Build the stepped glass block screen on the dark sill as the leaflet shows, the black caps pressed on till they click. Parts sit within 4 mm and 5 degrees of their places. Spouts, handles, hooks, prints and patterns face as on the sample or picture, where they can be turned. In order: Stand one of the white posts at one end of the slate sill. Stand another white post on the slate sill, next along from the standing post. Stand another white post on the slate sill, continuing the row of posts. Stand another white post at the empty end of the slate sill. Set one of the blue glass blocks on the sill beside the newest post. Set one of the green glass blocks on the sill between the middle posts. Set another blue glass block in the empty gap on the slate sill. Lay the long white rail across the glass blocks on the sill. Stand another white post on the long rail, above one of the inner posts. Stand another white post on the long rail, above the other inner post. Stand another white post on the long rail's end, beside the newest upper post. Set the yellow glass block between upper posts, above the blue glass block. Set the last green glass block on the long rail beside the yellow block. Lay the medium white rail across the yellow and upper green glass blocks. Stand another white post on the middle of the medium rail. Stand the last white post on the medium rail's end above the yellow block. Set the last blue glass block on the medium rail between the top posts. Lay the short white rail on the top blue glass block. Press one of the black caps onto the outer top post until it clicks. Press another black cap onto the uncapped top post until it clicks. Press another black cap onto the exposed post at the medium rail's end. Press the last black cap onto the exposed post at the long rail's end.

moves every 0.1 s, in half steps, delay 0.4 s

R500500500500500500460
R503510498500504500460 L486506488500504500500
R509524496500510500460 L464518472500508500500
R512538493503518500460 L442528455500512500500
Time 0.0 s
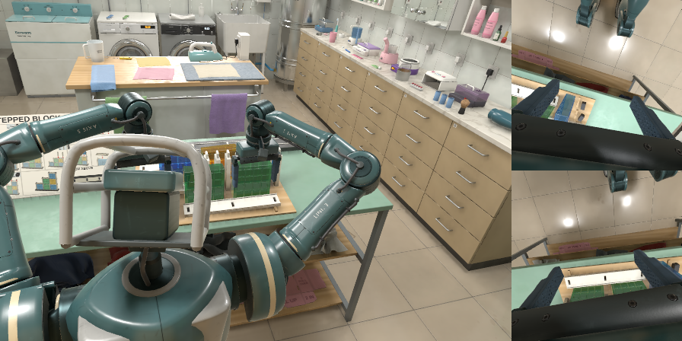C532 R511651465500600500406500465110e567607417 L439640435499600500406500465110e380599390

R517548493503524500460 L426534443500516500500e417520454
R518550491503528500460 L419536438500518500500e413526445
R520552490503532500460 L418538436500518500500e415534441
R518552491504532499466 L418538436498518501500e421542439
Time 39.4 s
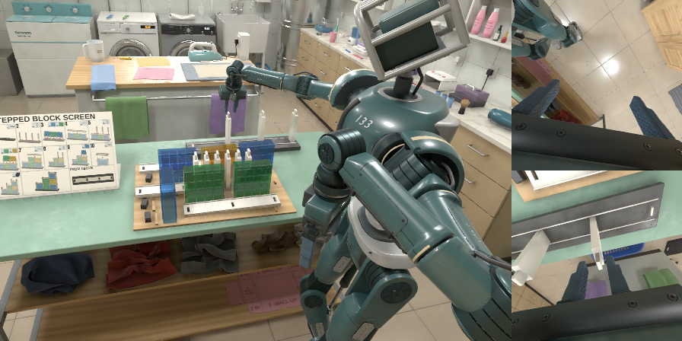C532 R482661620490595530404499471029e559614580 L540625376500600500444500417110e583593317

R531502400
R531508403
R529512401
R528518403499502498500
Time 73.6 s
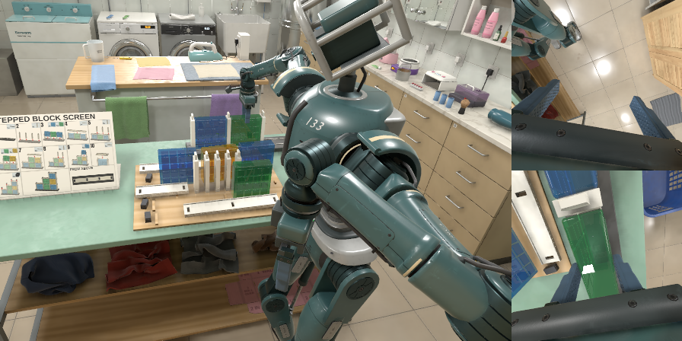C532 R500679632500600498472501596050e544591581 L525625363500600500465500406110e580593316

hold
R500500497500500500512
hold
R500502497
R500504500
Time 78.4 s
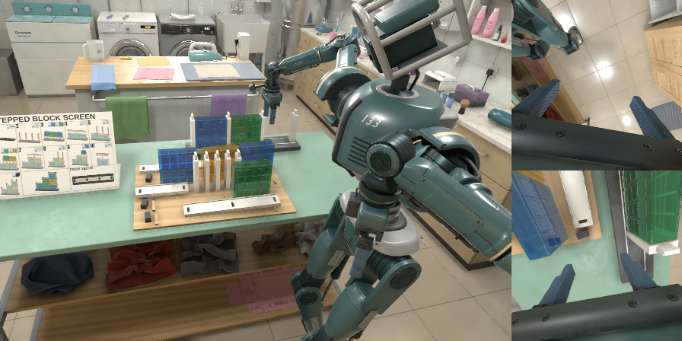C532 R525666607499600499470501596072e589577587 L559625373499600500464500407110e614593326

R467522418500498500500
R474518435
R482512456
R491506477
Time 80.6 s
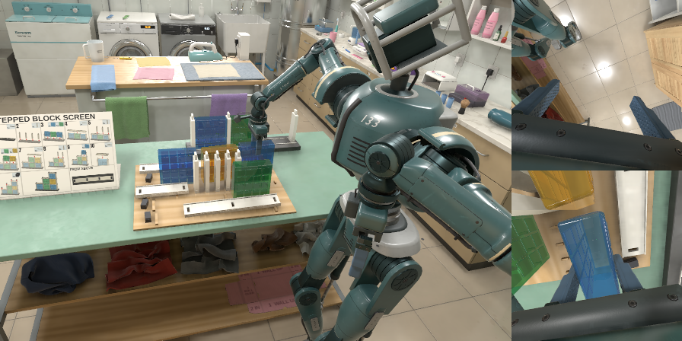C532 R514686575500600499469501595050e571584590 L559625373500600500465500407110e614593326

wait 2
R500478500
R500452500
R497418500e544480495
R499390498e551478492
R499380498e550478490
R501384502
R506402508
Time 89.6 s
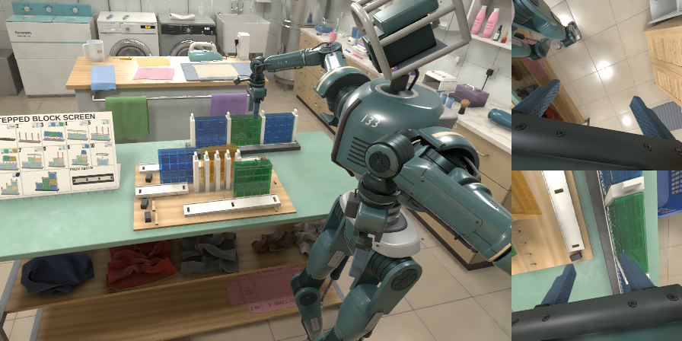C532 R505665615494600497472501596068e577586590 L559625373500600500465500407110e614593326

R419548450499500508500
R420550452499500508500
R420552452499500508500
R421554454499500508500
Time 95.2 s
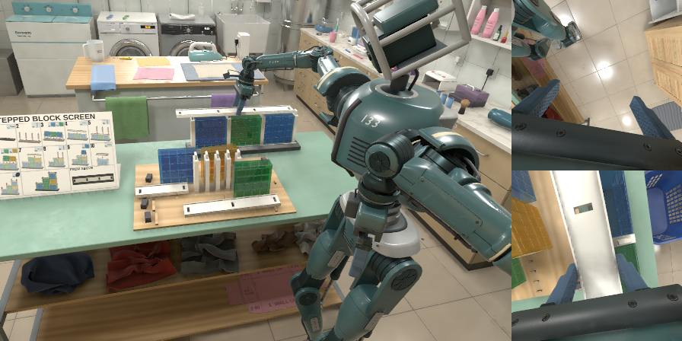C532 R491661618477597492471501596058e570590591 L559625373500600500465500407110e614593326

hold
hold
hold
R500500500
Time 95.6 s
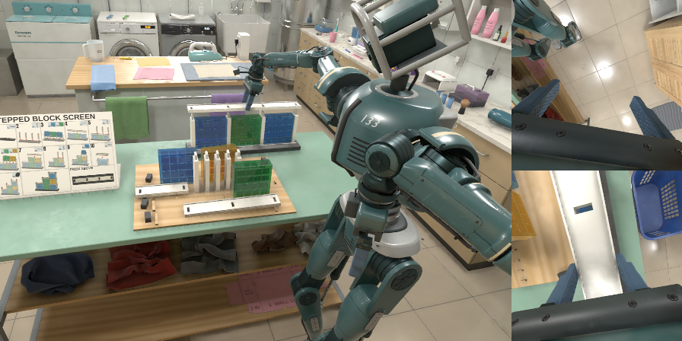C532 R499662631477597492471501596058e570591591 L559625373500600500465500407110e614593326

R500504500
R500508500
R500510500
R500510500
R500508500
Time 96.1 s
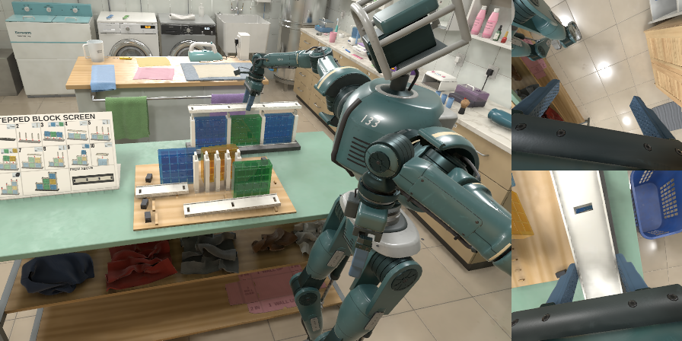C532 R499663632477597492471501596058e569591591 L559625373500600500465500407110e614593326

R500508500
R500510500
R500510500
R500510500
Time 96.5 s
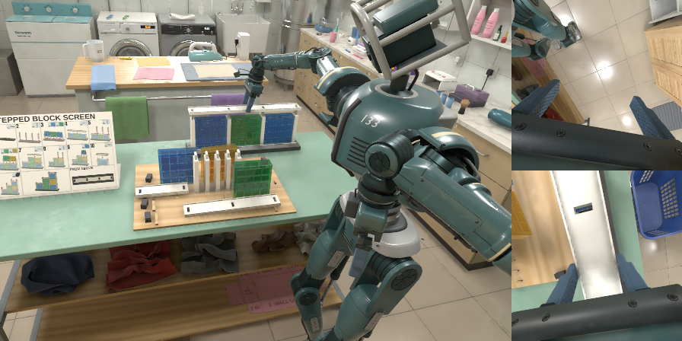C532 R499665632477597492471501596058e569591591 L559625373500600500465500407110e614593326

R502510499
R502510499
R500510500
R500510500
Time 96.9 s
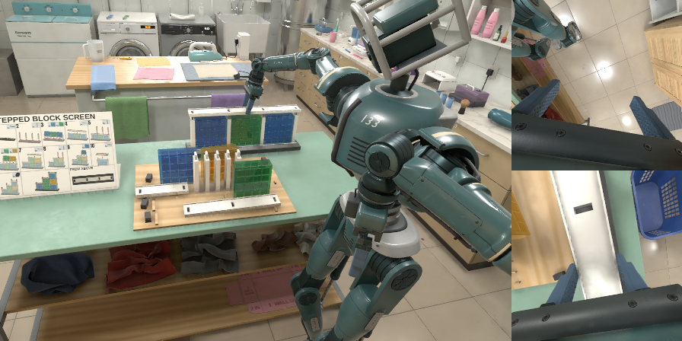C532 R499667632477597492471501596058e568592591 L559625373500600500465500407110e614593326

R500510500
R500508500
R500508500
R501508502
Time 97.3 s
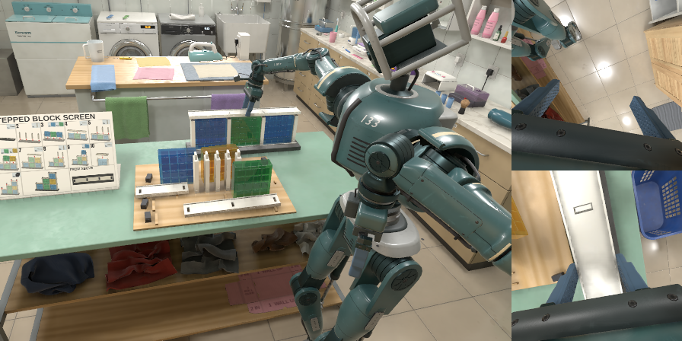C532 R499670632477597492471501596058e567592591 L559625373500600500465500407110e614593326

hold
hold
hold
R500500500
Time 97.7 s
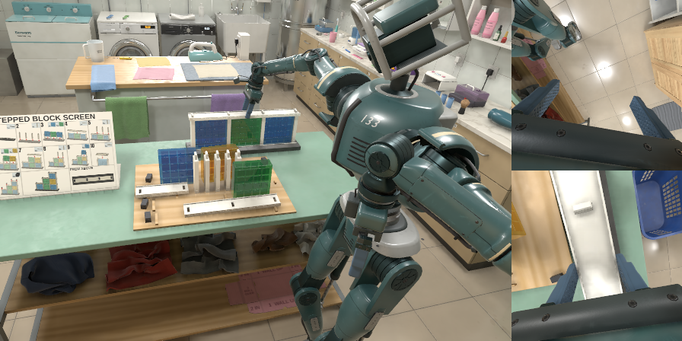C532 R499672632477597492471501596058e566593591 L559625373500600500465500407110e614593326

hold
hold
hold
R500498500
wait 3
R500500500500500500512
R500502500
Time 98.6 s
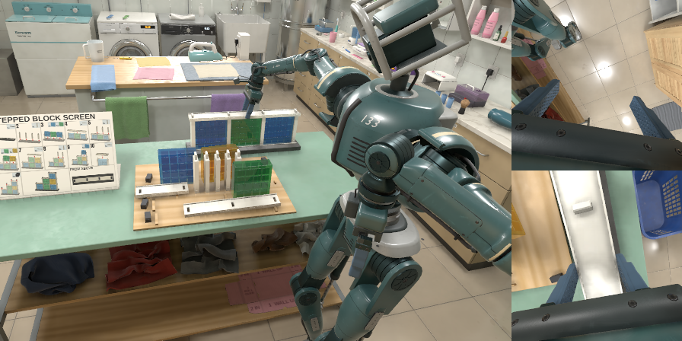C532 R499672632477597492471501596058e566593591 L559625373500600500465500407110e614593326

R500504500
hold
R499498498
R500480500
R500462500
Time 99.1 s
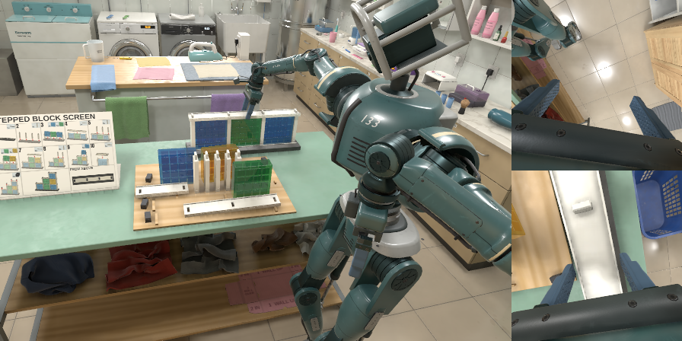C532 R499672632477597492471501596070e566593591 L559625373500600500465500407110e614593326

R501456494502496499500
R501458484500490497500
R498462467502482496500
R497464452501478494500
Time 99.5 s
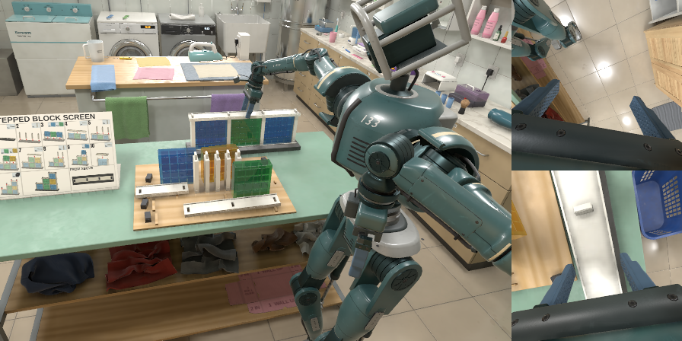C532 R499670632477597492471501596070e566593591 L559625373500600500465500407110e614593326

R495466439502472493500
R495468429504466492460
R497476428504464492500e519496499
R497480432504464492500
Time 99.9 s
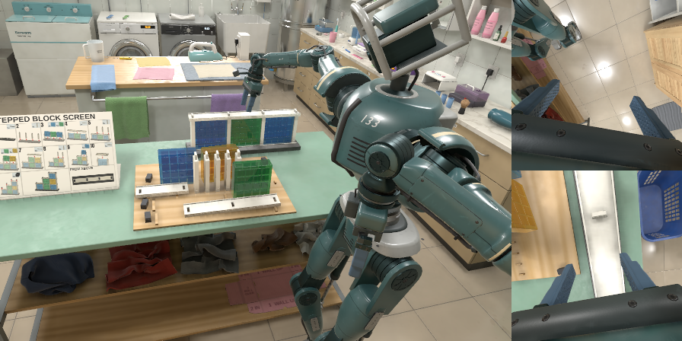C532 R499661627480598491462500593070e570590591 L559625373500600500465500407110e614593326

R496486434504464492500
R496492434504464492500
R495496436505464494500
R497500438505464494500
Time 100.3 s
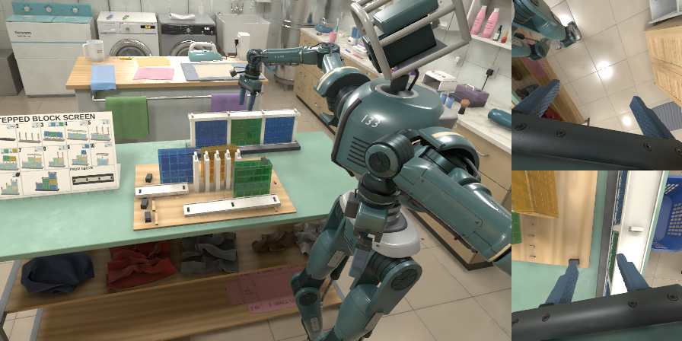C532 R499655612487599490440500580056e575587591 L559625373500600500465500407110e614593326

R497504438506464495500
R497508438506464495500
R498512440506464495500
R496514441506464495500
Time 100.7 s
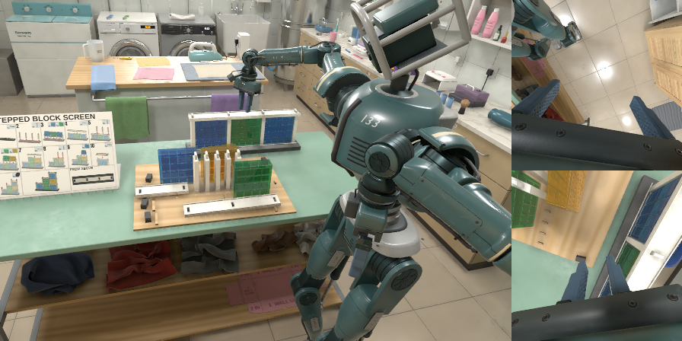C532 R498653600494599492423500564030e575586590 L559625373500600500464500407110e614593326

R496516441508464497500
R495520439508464497500
R495522439509464498500e476516501
R495524436509464498500
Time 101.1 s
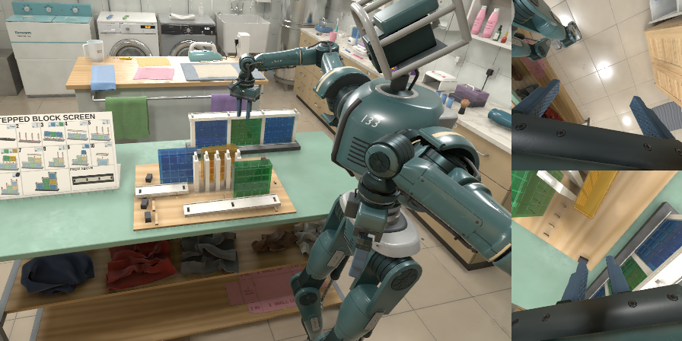C532 R498655585499600497407500537030e573586590 L559625373500600500465500407110e614593326

R495526436507466500500
R495528432507466500500
R495530429507466500500
R494530428508468501500
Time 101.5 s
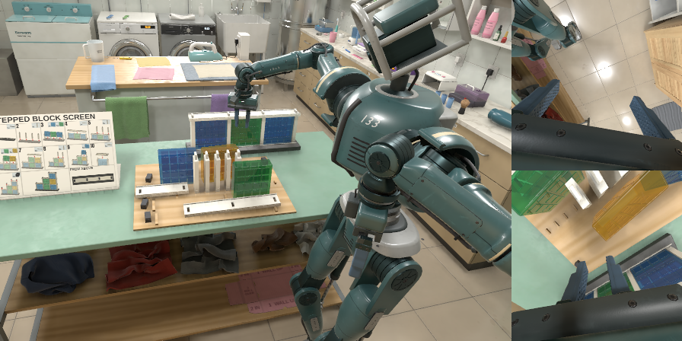C532 R497659572500600504401500511030e569588590 L559625373500600500465500407110e614593326

R495526439506474501500
R494518455503482500500
R497510475
hold
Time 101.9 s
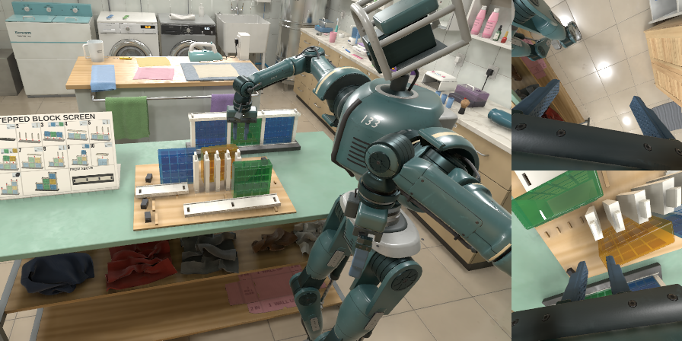C532 R497664558498600509401500487030e561591590 L559625373500600500465500407110e614593326

R500500500500500500500
hold
R500502500
R501518502
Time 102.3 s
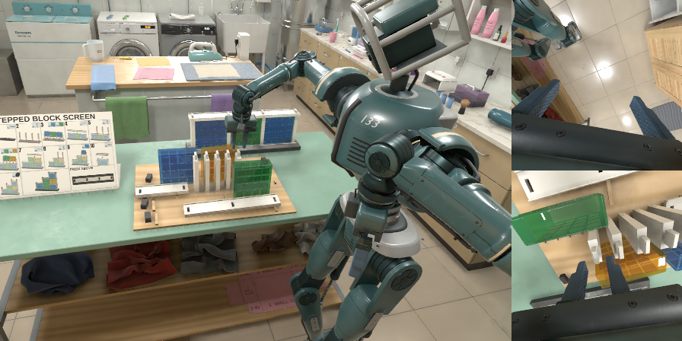C532 R496668548496599512404500474030e554595589 L559625373500600500465500407110e614593326

R500536503
R500550503
R500556500500498500500
R500548500
R500534500500500500470
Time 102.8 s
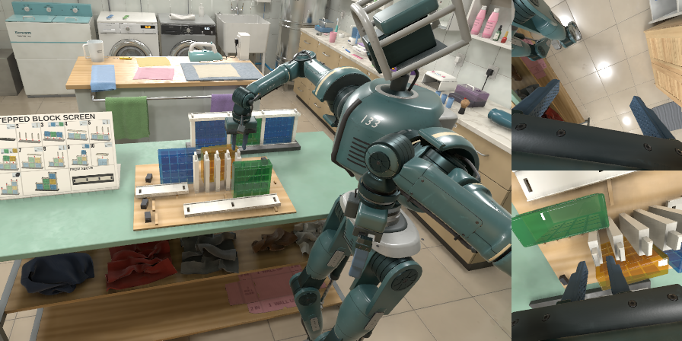C532 R496669548496599512404500473030e554595589 L559625373500600500465500407110e614593326

R500518500
R500508500
R500502500
hold
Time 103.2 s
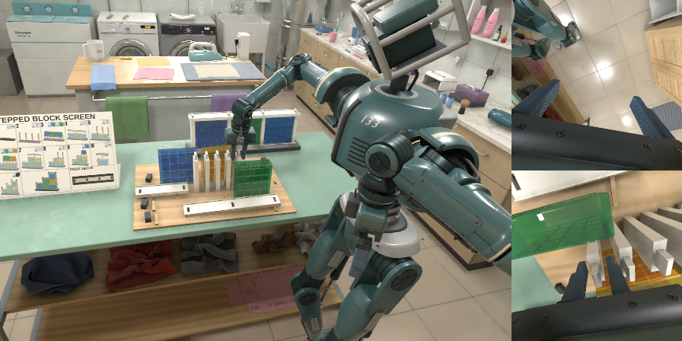C532 R496681548496599512404500473030e551598588 L559625373500600500465500407110e614593326

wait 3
R500480500
R500456500
R500428500
R500408500
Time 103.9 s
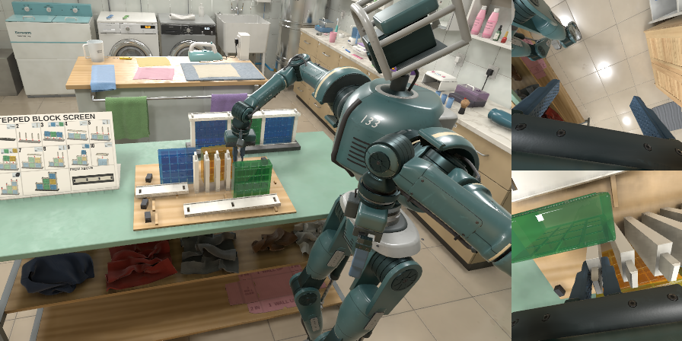C532 R496683548496599512404500473015e550598588 L559625373500600500465500407110e614593326

R499394506
R498392511
R496396528
R493406548500498500500e526494505
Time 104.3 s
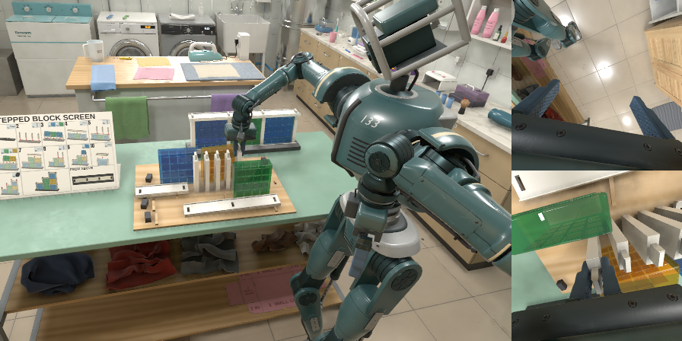C532 R496674548496599512404500473015e553596588 L559625373500600500465500407110e614593326

R491422569
R488438585
R485454598
R483464605
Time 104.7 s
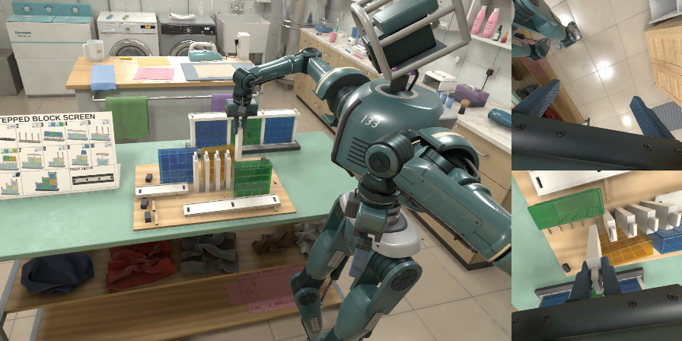C532 R496654551496599513404499473015e558592590 L559625373500600500465500407110e614593326

R484474606
R482480607503498500500
R481484609
R479488607
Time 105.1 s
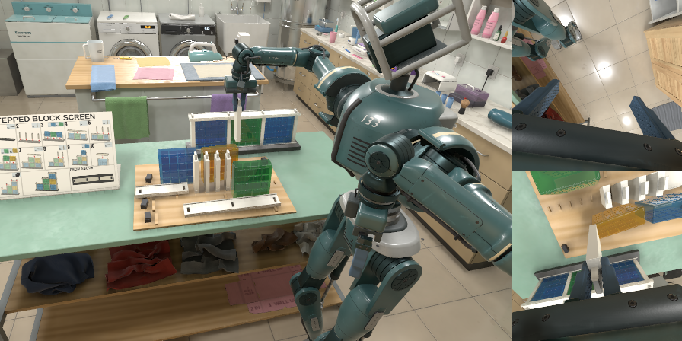C532 R492637569496599512404500472015e564590590 L559625373500600500464500407110e614593326

R478494608
R478496608
R478498605
R478502598
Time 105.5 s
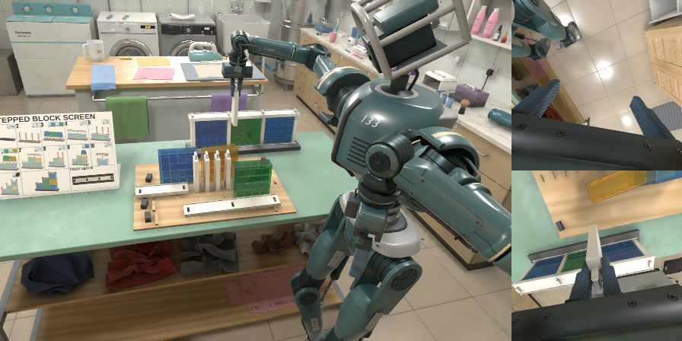C532 R488632593496599513404500471015e564590590 L559625373500600500465500407110e614593326

R483508575
R489510545
R494506522
hold
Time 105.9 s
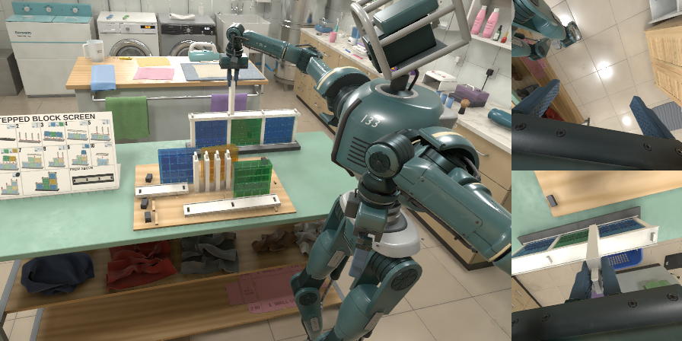C532 R483631616496599513404500471015e556593589 L559625373500600500465500407110e614593326

hold
hold
hold
R500500500
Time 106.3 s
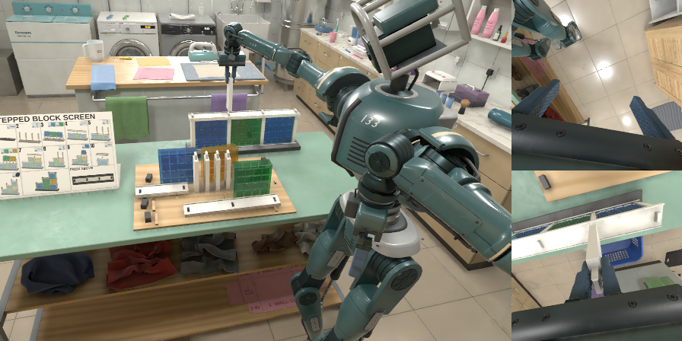C532 R480632628496599513404500471015e547595587 L559625373500600500465500407110e614593326

R500502500
R499506498
R499510498
R500510500
R500510500
R499510498
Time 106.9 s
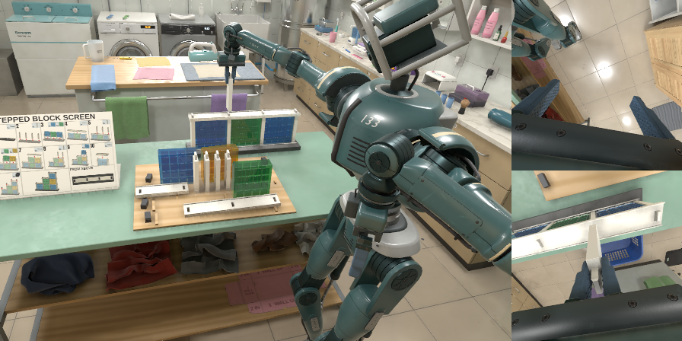C532 R480632628496599514404500471015e547595587 L559625373500600500465500407110e614593326

R500512500
R500510500
R500510500
R500510500
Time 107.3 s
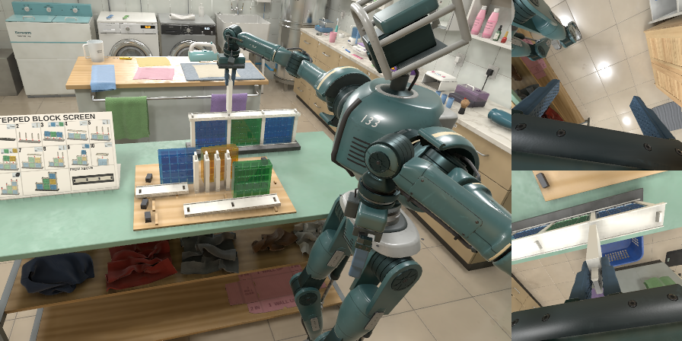C532 R479634628496599514404500471015e548596587 L559625373500600500465500407110e614593326

R500510500
R502510499
R502510499
hold
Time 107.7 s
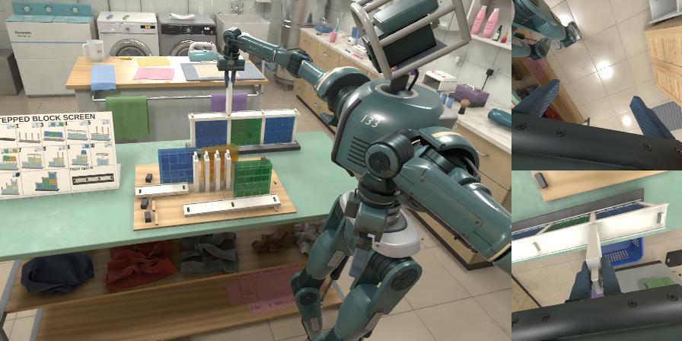C532 R479637628496599514404500471015e548596587 L559625373500600500465500407110e614593326

R500502500
hold
hold
R500502500500498500514
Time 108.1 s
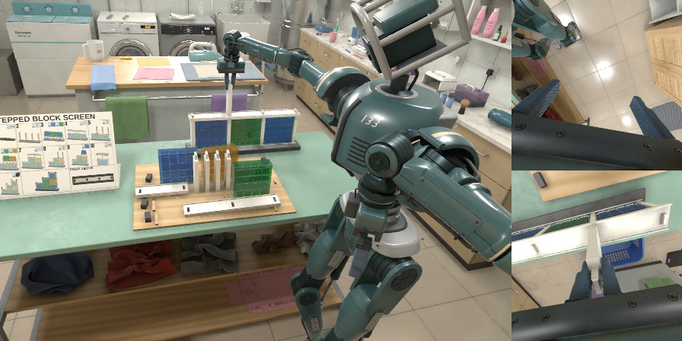C532 R480639628496599514404500471015e549595587 L559625373500600500465500407110e614593326

hold
R500502500500500500500
hold
R500492500
R498472501
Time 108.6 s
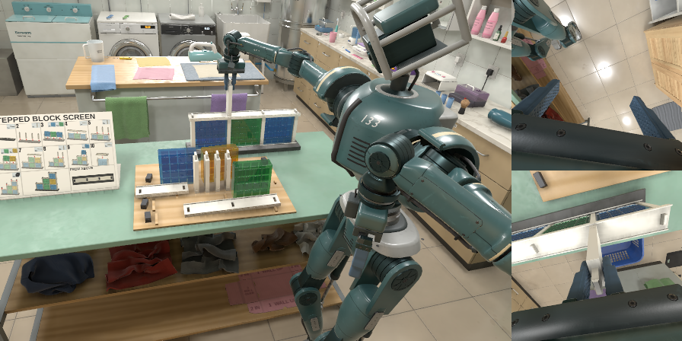C532 R480639628495599514404500471020e549595587 L559625373500600500465500407110e614593326

R497454500
R499442498
R501442494
R502456486
